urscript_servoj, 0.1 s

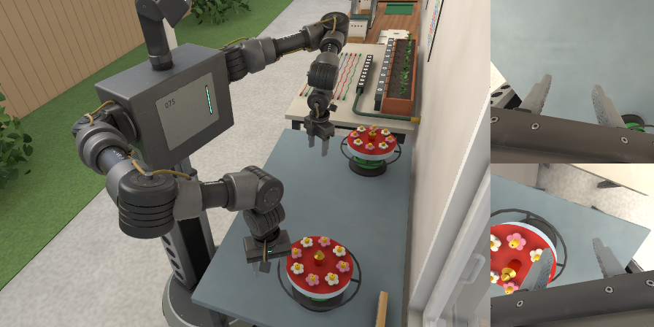R joints 99 19 -112 97 -70 5 28, 529 -151 1023, 1 0 -100, -65 -76 -1, 59. L joints 105 59 -118 136 -74 -5 57, 361 360 1032, -1 0 -100, 95 -30 -1, 60. Torso joints 854. Base. Camera 884 -544 1805, -56 55 -62, 75 65 -10
servoj([1.7269, 0.3259, -1.9594, 1.6979, -1.2146, 0.0957, 0.4969]) # right
rq_move(117) # right
servoj([1.8407, 1.0309, -2.0617, 2.3739, -1.2928, -0.0816, 0.9943]) # left
rq_move(116) # left
set_torso([0.854])
set_base([0.000, 0.000, 0.0000])

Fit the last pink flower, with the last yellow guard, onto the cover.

servoj([1.7728, 0.4375, -1.9931, 1.8914, -1.1971, 0.0711, 0.5635]) # right
servoj([1.8400, 1.0297, -2.0619, 2.3725, -1.2927, -0.0829, 0.9942]) # left
set_base([0.000, 0.000, 0.0004])
